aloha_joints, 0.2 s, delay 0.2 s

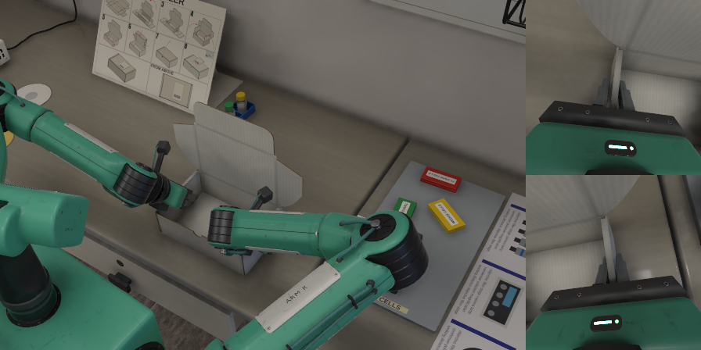R joints 106 22 -118 122 -128 71 -71, 548 -42 29, 61 4 -79, 5 -100 0, 11. L joints 97 48 -109 132 -138 77 -84, 539 186 39, 65 2 -76, 4 -100 1, 18. Torso joints 480. Base. Camera -154 -633 1177, 53 45 -72, 60 -80 -5
[1.691, 0.843, -1.910, 2.311, -2.402, 1.347, -1.457, 0.17, 1.853, 0.384, -2.058, 2.125, -2.235, 1.235, -1.247, 0.10, 0.480, 0.000, 0.000, 0.000]

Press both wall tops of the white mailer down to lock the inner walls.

[1.672, 0.842, -1.918, 2.288, -2.422, 1.333, -1.457, 0.09, 1.820, 0.374, -2.089, 2.107, -2.325, 1.234, -1.210, 0.09, 0.478, 0.000, 0.000, 0.000]
